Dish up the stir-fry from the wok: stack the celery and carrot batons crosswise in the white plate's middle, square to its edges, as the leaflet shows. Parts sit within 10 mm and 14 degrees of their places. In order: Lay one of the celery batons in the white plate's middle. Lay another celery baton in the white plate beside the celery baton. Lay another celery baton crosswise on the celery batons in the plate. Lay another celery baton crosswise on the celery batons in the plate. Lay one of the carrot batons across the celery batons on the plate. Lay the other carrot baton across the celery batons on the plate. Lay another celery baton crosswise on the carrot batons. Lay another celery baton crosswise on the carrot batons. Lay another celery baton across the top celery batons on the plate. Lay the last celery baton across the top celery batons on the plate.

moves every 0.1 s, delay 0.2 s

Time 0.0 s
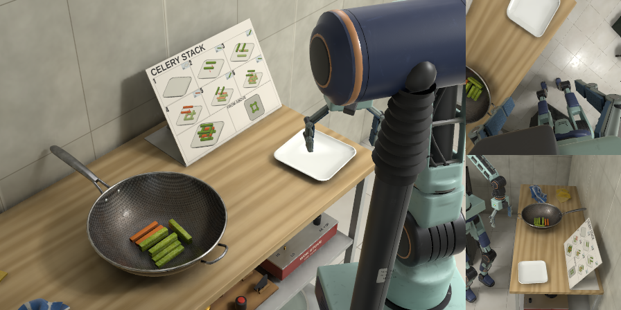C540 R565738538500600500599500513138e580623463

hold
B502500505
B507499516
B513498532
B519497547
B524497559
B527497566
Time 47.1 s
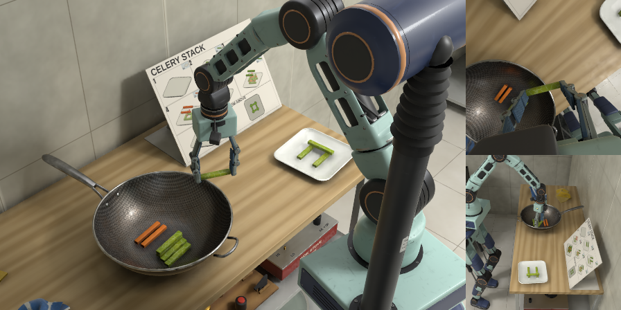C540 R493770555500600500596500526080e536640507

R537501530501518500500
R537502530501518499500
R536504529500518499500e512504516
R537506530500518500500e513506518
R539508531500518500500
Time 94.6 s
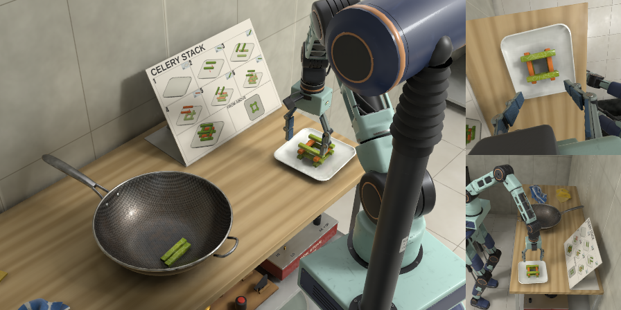C540 R552784600499600500581500442100e553655535

R464487466499482500500
R464490466499482500500
R465492468500482500500
R466493469500482500500
R468494470499482500500
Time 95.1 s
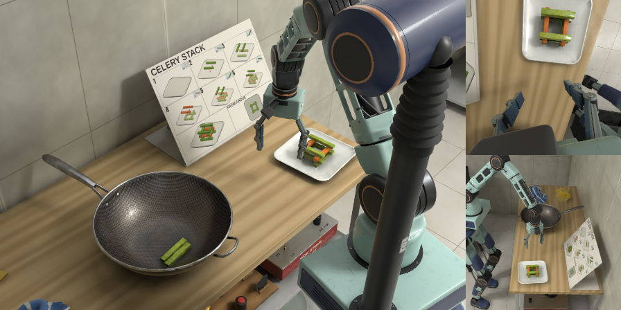C540 R532776582500600500596500470100e547645521

R468496470499482500500
R468496470499482500500
R468497470500482500500
R468498470500482500500
R469499471500482500500
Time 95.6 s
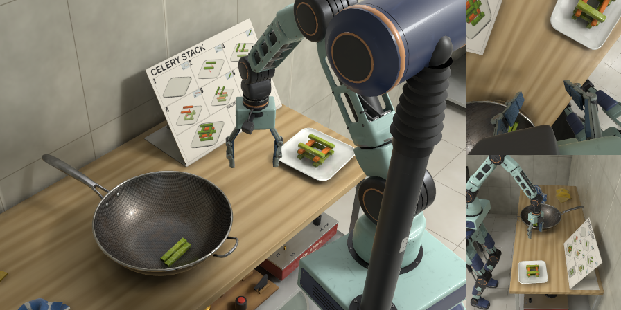C540 R514773566500600499600500505100e543640512

R468500470499482501500
R468502470499483501500
R467503469500483500500
R466504468500482500500
R464506467500482500500
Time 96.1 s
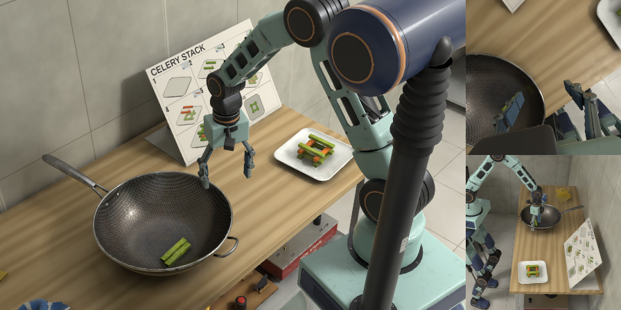C540 R496773550500600499593500538100e538639506

R464509467500482501500
R464513466500483501500
R465517467500484500500
R468521470499486500500
R475525476499488501500
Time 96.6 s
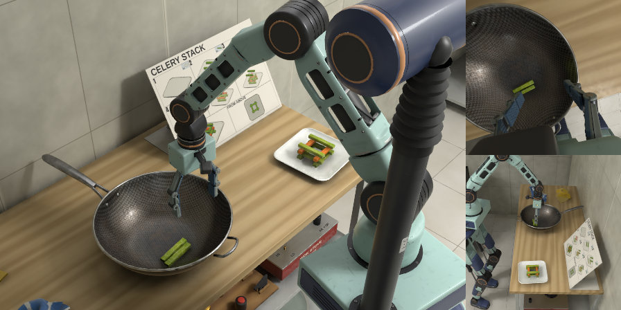C540 R477777532500600500575500566100e528643501

R483525484500492501500
R489523490500495501500
R494518495500497501500
R498513498
R500507499
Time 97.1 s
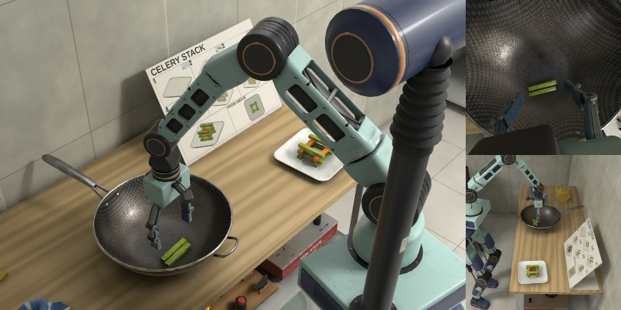C540 R464790521500600500561500580100e516653500

R501504500500500500500
hold
hold
hold
R500503500
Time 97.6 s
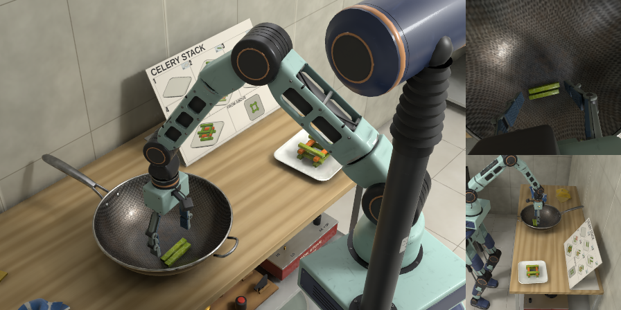C540 R463794520500600500559500580100e514655501

R500506500
R500511499500501500500
R500514499
R501514500
R500511500
R500507500
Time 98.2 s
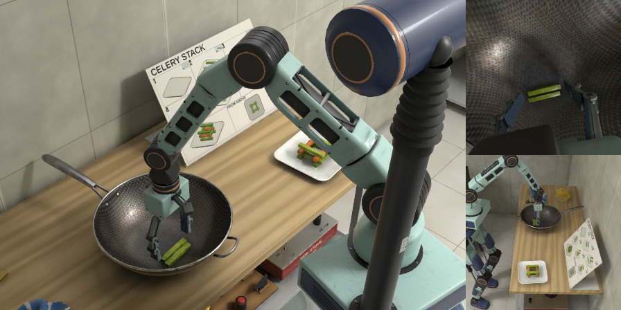C540 R464798520500600499560500580100e512658502

R500504500
hold
R500501500
hold
R500500500
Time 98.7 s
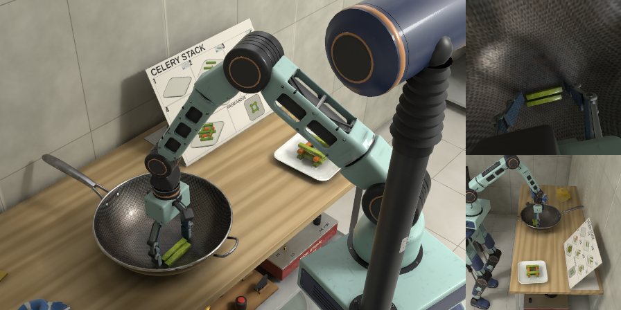C540 R464802520500600500560500580100e511660502

hold
hold
R500500500500500500477
hold
hold
hold
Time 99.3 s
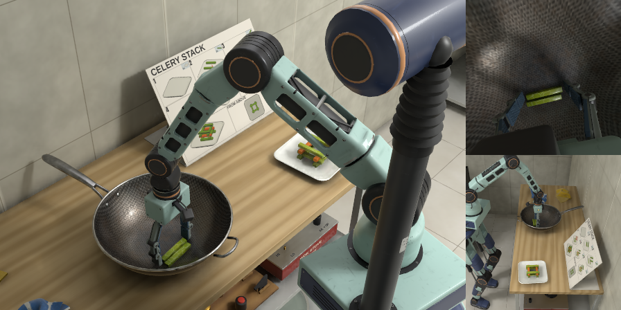C540 R464802520500600500560500580092e511660502

hold
hold
R500499500
R501493500
R501485501
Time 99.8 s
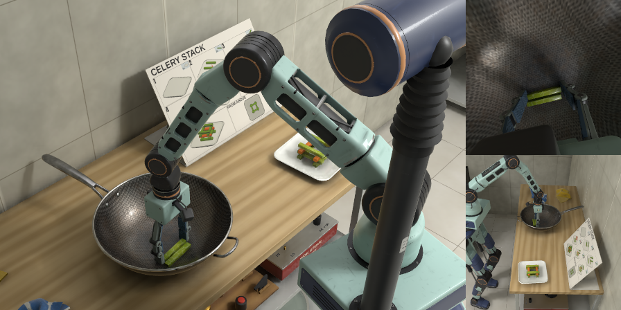C540 R464802520500600500560500580080e511660502

R505472504
R510463508500501500500
R518459515
R524460521
R530466526
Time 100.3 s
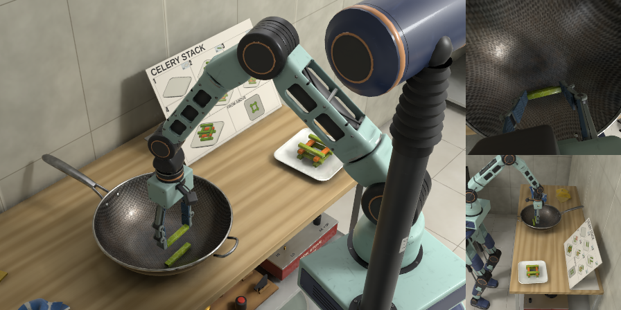C540 R467788523499600500561500579080e517652501

R534471529500501499500
R535477531
R537481533
R539485534500501500500
R539488533
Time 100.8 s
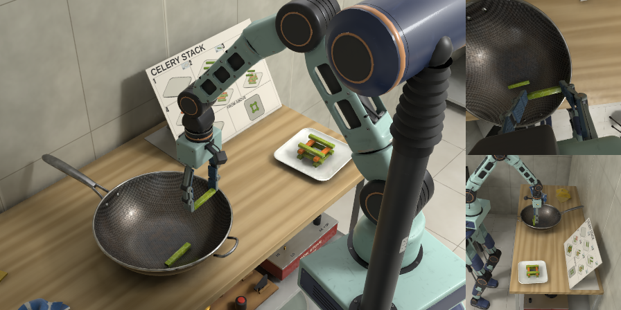C540 R485772537500600500562500579080e534640503

R539490534
R540493535500501499500
R540496535
R540497535
R540498535501501500500
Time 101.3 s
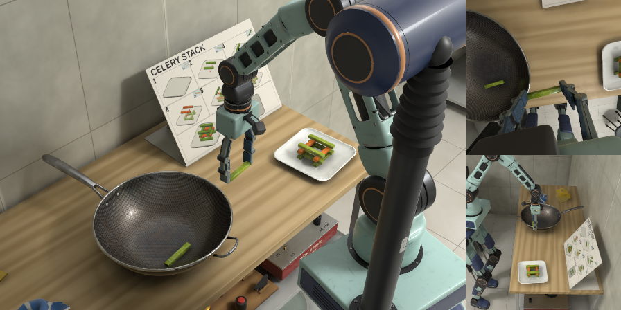C540 R507766555500600500563501578080e548635507

R540500535
R540502535
R540504535500501499500
R539505535
R540507535501501500500
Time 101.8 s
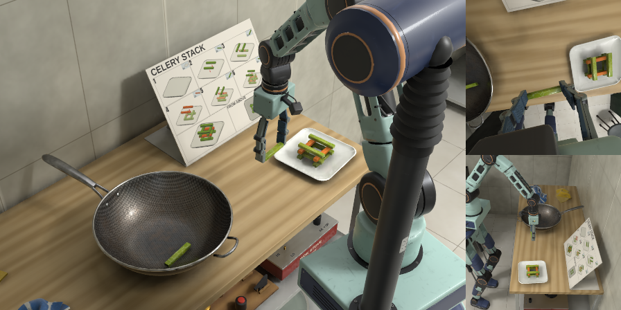C540 R529766574499600500564500577080e557637515

R539508534501501500500
R539510534
R538513534
R537515532501501500500
R533516528
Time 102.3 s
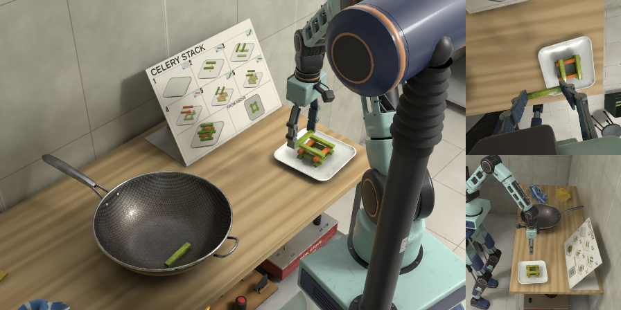C540 R551771592500600500565500576080e565643526

R527517524
R520518518
R514517512
R507513506
R503509503
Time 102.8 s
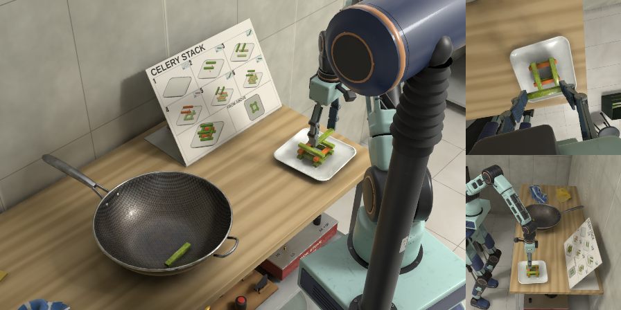C540 R566780605500600500565500576080e573653537

R501505501
hold
R500500500
hold
hold
R499504500
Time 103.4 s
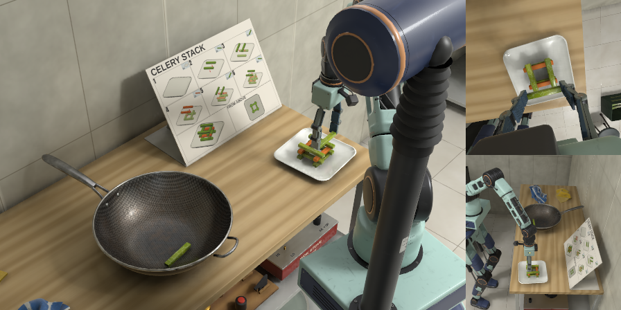C540 R568783606500600501565500576080e574656540

R499508501
R498511502499500500500
R498512502
R498511501
R499509500
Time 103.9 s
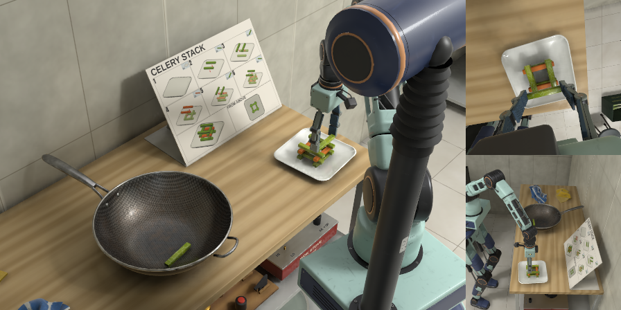C540 R567787607500600500565500576080e573658541

R500506500
R500504500
R500502500
hold
hold
R500502500500500500520
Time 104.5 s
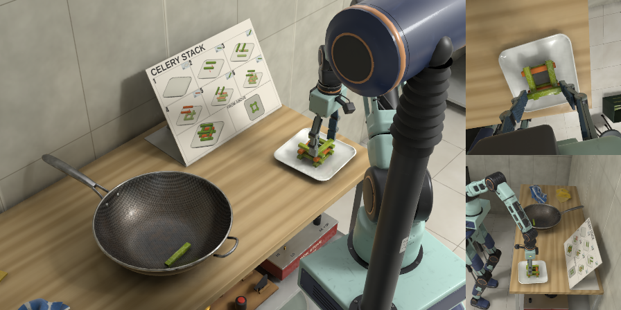C540 R567790607500600500565500576080e573661543

hold
R500501500
hold
hold
hold
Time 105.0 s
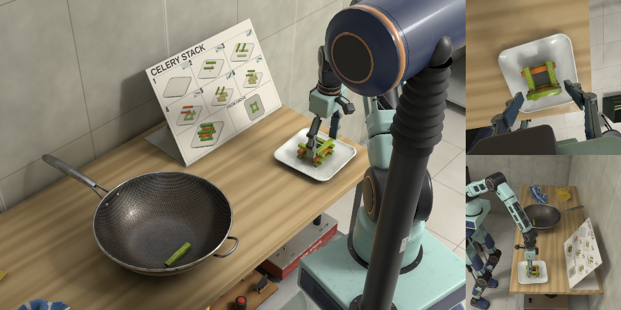C540 R567791607500600500565500576100e573661543

R499496499
R496489498
R486482495500502500500
R473478489500506500500
R463478483499510500500
R457480478499513500500
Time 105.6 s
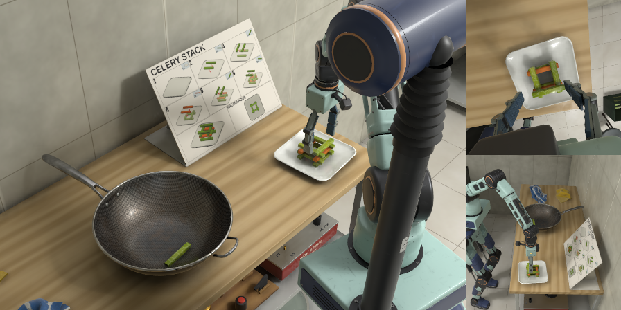C540 R563785606500600500567500574100e571658541

R454483476500514500500
R454486473500515499500
R454488471499517500500
R454490469499518500500
R457492468500518500500
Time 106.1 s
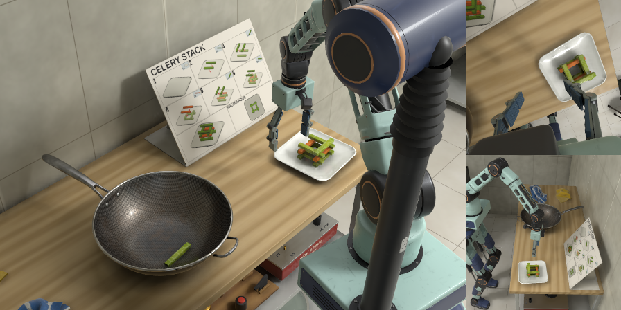C540 R538776593500600500584500554100e558649531

R458494467500518500500
R459495466499519500500
R461497466499519500500
R462498465499519500500
R464498464500518500500
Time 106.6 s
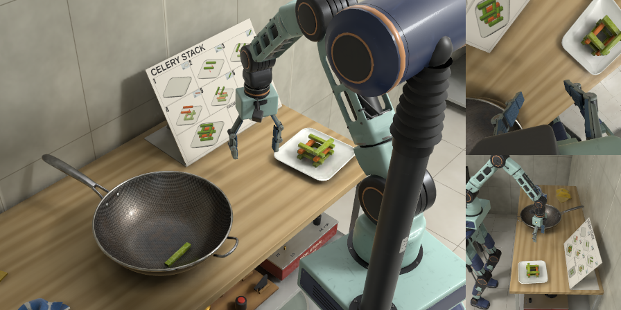C540 R515772576500600500598500522100e544644518

R464500462500519500500
R465501461500519500500
R465503459499519500500
R467505458500518500500
R468508456500518500500
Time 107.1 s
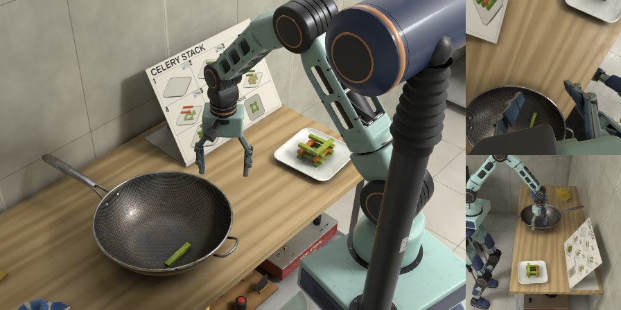C540 R494772556500600500599500486100e534642506

R469510455500518500500
R471513455499516500500
R474517456499515500500
R478521460500514500500
R483524466500511501500
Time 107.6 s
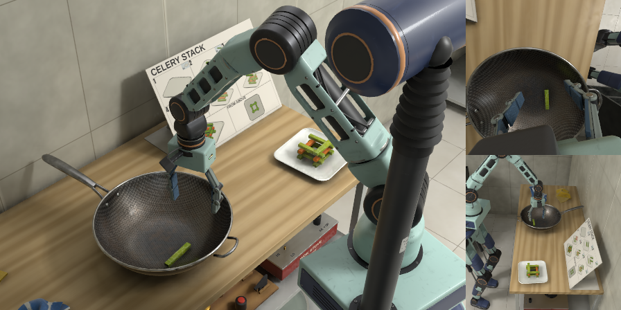C540 R477777532500600500589499455100e523643492

R488525474500508501500
R493524484500505500500
R496520491500503500500
R498514496
R499508499
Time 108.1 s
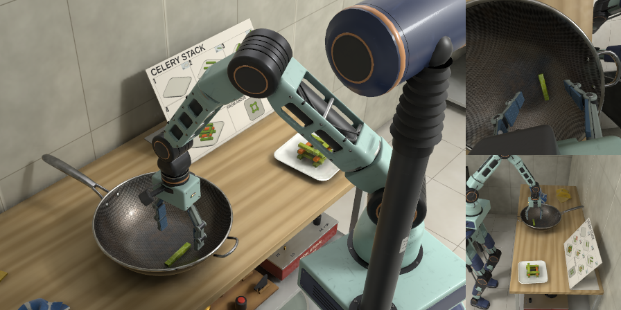C540 R469790518501600500580500441100e513650485

R500504500
hold
hold
R500500500500500500460
R500500500500500500460
R500500500500500500460
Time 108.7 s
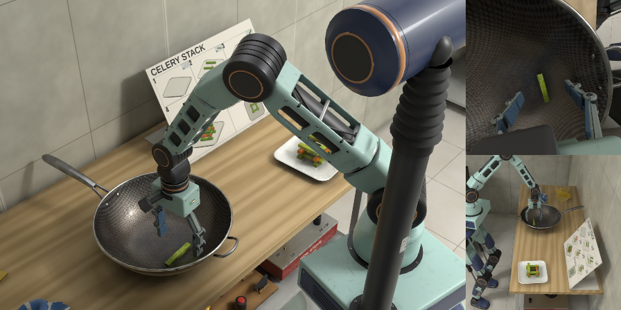C540 R469793517500600500580500440100e511653485

R500500500500500500460
R500500500500500500460
R500500500500500500462
hold
hold
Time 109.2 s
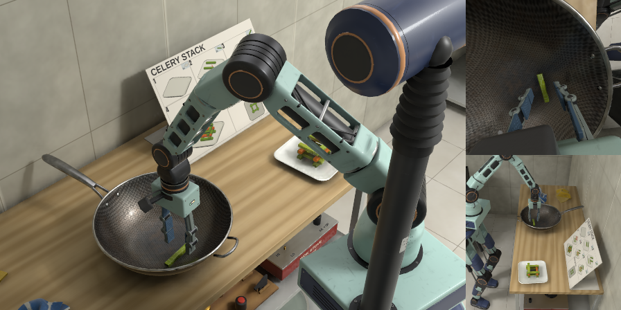C540 R469793517500600500580500440046e510653485

hold
R500503500
R500506500
R500511501500501501500
R499514501500502501500
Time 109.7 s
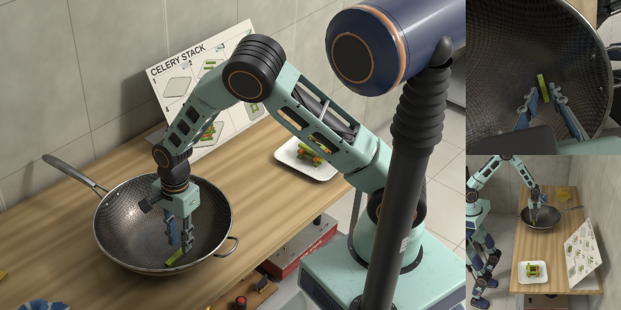C540 R469794517500600500580500440030e510653485

R500514500
R500511500
R500507500
R500504500
hold
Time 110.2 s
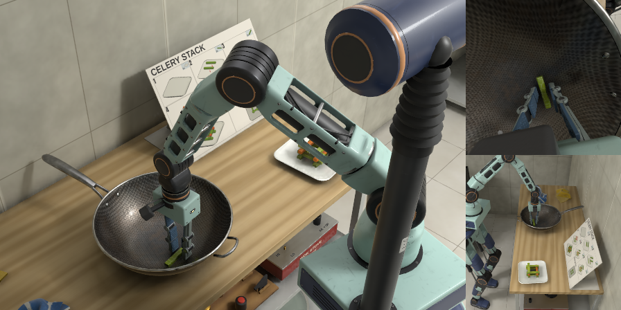C540 R469801517500600500579500439030e508657487

hold
R500500500
hold
hold
R500500500500500500482
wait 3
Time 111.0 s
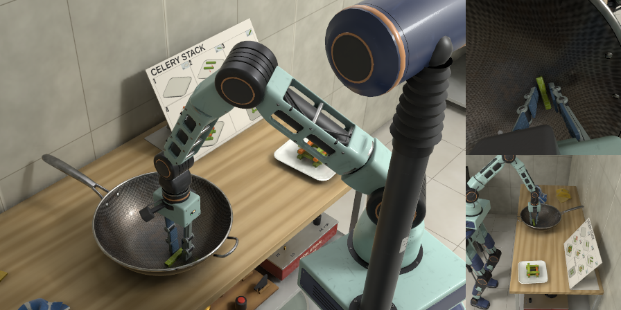C540 R469801517499600500579501439027e507658487

hold
hold
R500496500
R500488501
R502477507
R505467515
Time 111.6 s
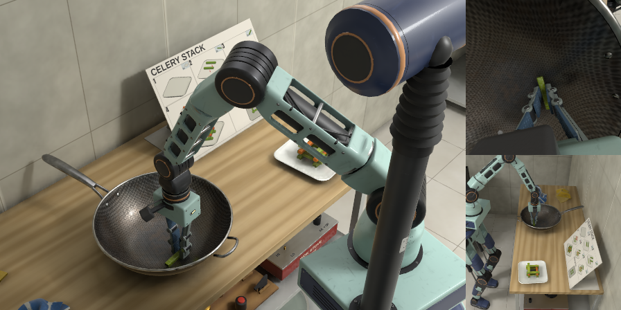C540 R469801517499600500579500439014e507657487

R509462526
R514463535
R518469541499501499500
R521474546
R523480547
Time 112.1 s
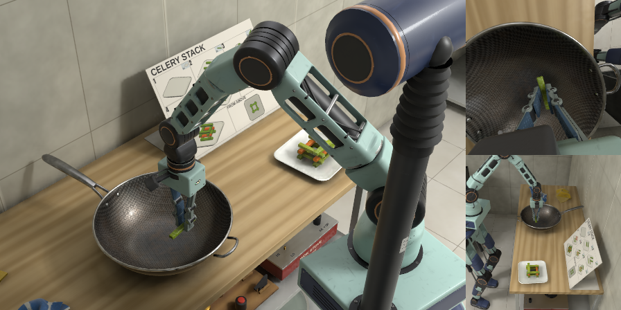C540 R473784527499600500579501439014e517648489

R525483546
R528486546501501500500
R529488546
R531491545
R532493545
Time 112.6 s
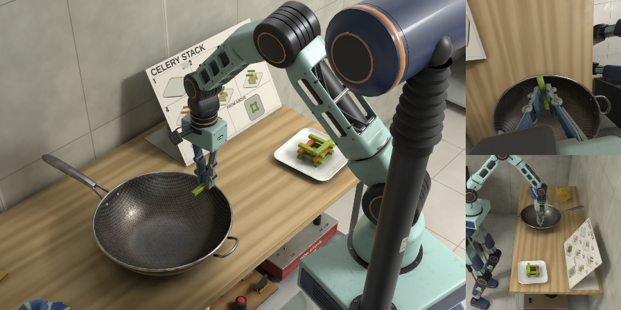C540 R487773552500600500578500438014e526644500

R535495543500501500500
R536497543
R536498541
R538499541
R540501540500501499500
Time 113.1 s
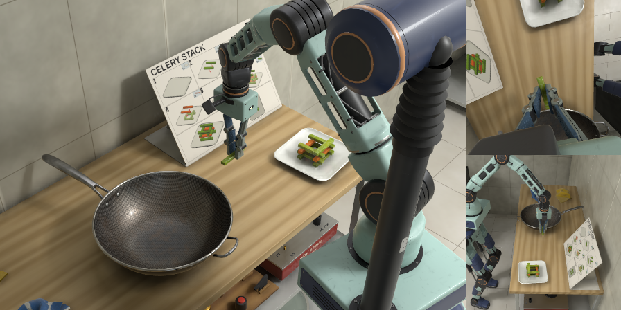C540 R506769576500600500577500437014e533646512

R541502539
R541505536
R542506535501501500500
R544508534
R544510531
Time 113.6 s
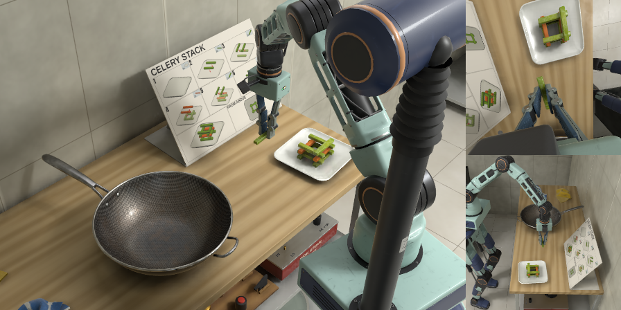C540 R528770597500600499577499436014e541651526

R542512528
R538515524
R531516518
R524517513
R515515508
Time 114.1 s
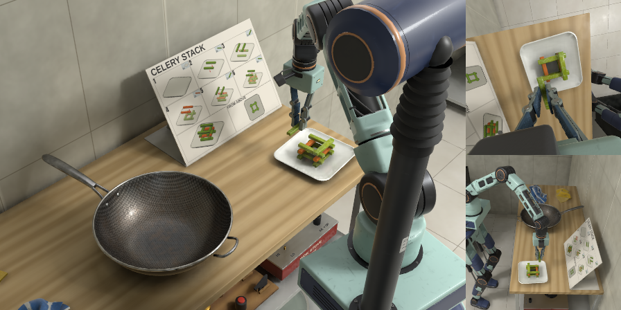C540 R551776613500600499576499436014e552660538

R508512504
R503507501
R501503500
R500501500
hold
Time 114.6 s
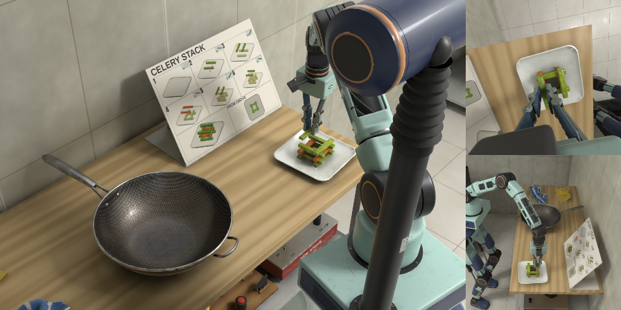C540 R559783616500600499576499435014e555665543

hold
hold
R500503500
R500507500
R500511500500500501500
R500512500
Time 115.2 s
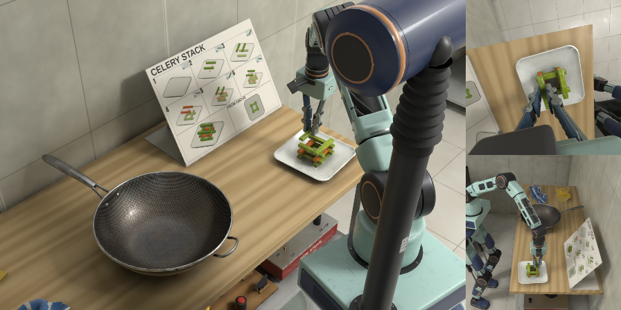C540 R559784616501600500576499435014e555666543

R500511500
R500508500
R500506500
R500504500
hold
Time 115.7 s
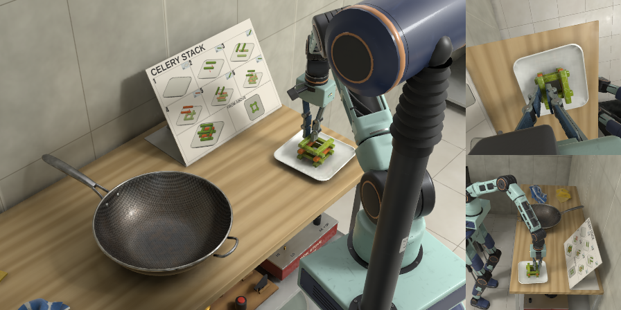C540 R559789616500600500576500435014e556668545

hold
hold
R500501500500500500516
hold
hold
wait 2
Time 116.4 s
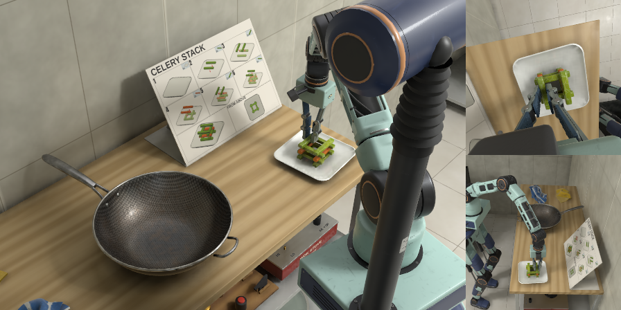C540 R559790616500600500576500435020e556669545

hold
R500497500
R500491500
R500481499
R500470498
R501462495
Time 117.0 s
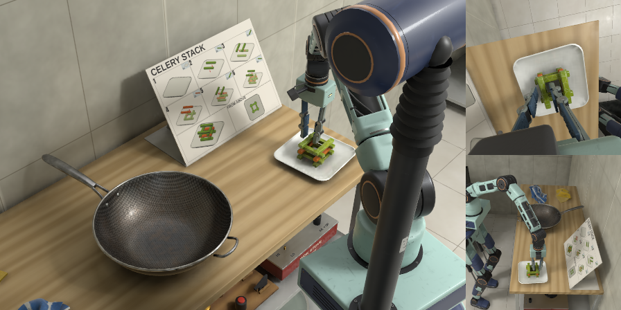C540 R559788616500600500576500435030e556668545

R502459491
R502462489
R501470487
R501479489
R501488492
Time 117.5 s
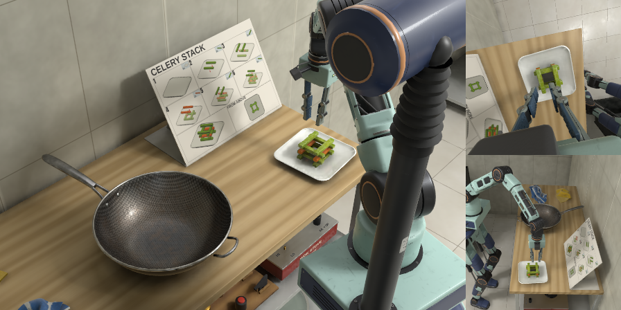C540 R560769613500600500576501435030e557656537

R501494495
hold
R500499499
hold
hold
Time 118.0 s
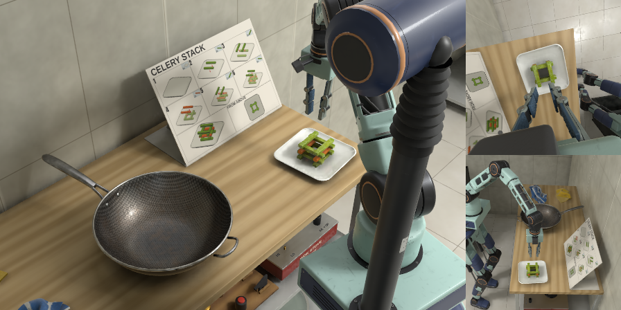C540 R560763609500600500576500435030e557650532

hold
hold
hold
hold
hold
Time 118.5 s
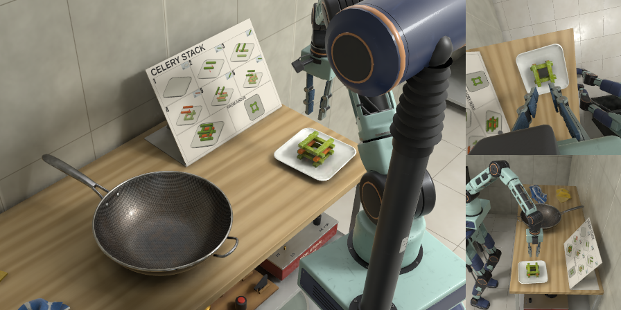C540 R560763609500600500576500435030e557650532

hold
hold
hold
hold
hold
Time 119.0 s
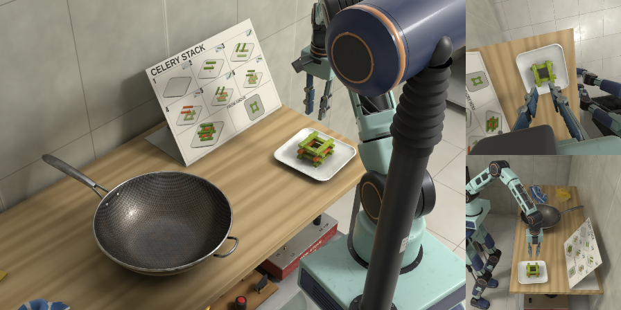C540 R560763609500600500576500435030e557650532

done
